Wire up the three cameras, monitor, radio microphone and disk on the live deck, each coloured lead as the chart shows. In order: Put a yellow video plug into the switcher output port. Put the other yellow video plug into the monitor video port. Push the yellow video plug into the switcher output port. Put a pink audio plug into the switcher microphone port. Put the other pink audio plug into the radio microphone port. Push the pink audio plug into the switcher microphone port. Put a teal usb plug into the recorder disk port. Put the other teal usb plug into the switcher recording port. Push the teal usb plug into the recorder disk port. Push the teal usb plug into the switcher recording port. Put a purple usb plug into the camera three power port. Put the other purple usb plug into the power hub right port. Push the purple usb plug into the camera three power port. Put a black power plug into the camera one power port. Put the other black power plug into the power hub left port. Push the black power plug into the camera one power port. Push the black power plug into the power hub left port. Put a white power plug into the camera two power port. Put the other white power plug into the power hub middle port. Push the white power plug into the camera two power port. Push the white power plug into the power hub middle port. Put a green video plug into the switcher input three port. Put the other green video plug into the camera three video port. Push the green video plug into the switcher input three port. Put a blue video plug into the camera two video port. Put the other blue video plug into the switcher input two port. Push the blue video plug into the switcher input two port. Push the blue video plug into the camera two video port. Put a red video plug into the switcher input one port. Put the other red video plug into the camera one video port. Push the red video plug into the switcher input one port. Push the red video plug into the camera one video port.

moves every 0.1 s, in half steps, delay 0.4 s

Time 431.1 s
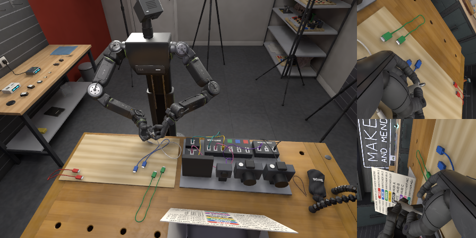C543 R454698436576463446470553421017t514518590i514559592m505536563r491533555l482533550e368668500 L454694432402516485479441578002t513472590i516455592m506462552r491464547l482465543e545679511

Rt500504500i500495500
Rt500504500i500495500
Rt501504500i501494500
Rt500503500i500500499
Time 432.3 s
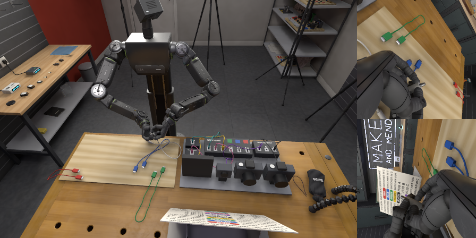C543 R458696433574460447470551419001t515530591i515551592m505536563r491533555l482533550e373669498 L454694432402516485479441578002t513473590i516455592m506462552r491464547l482465543e545679511

Rt501510494i502489494
Rt501510494m500500497r500500498l501500498
Rm500500497r500500498 Lt501492496i501508495
Rt501507497i502493497r500500498l500500498 Lt500498499i500502499
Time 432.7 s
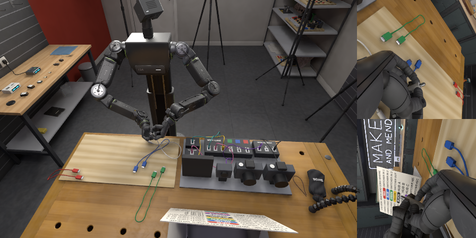C543 R458696433574460447470551420000t515531590i516550591m505536561r491534554l482533549e373669498 L454694432402515485479441578002t513473590i516456592m506462552r491464547l482465543e545679511

Rt501504498i501495498m500500497r500500498l500500498 Lt500501500i498499500
Ri501494497r500500498 Lt500501500i496498500
Rm500500497r500500498l500501498 Lt500502500i498498500
Rr500501498 Lt500502500i499498500
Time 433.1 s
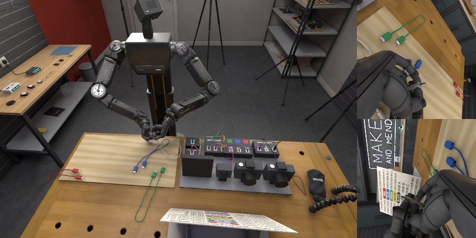C543 R458696433574460447470551419000t514531590i515550592m505537558r492534552l483533547e373669498 L454694432402515485479441578002t513473590i520456592m506462552r491464547l482465543e545679511

Rm500501498l500501498 Lt500507499i499490499m500501502r500500501l500500501
Rt500505498r500501499 Lt501509499i499488499m500501505r501503503l500502504
Rt500506498i501493497r500501499l500501499 Lt501505500i499491500m499500506r500502505l500501503
Rt500506497 Lt501500500m499500505r500501503l501502504
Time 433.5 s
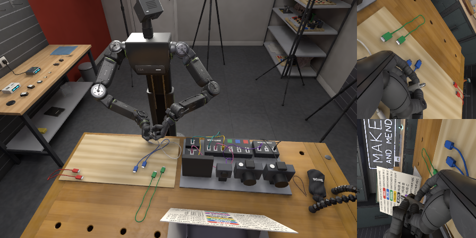C543 R458696433574460447470551420000t515531590i515549592m505537554r492533549l482534545e373669498 L454694432402515485479441578006t512475591i515453592m506462552r491464547l482465543e545679511

Rt501507497r500501499 Lt501497501m500500505r500500502l501501503
Ri501493496 Lr500499503
hold
L504498504r500500503l500500502
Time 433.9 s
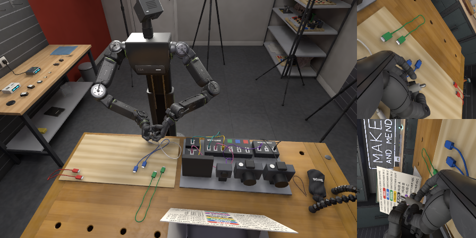C543 R458696433574460447470551420000t515531590i515549592m505538553r492535548l482535543e373669498 L454694432402515485479441578018t513483590i514442592m505463558r491466551l481466546e545679511

L510496504
L522494506
L532492506
L544492508
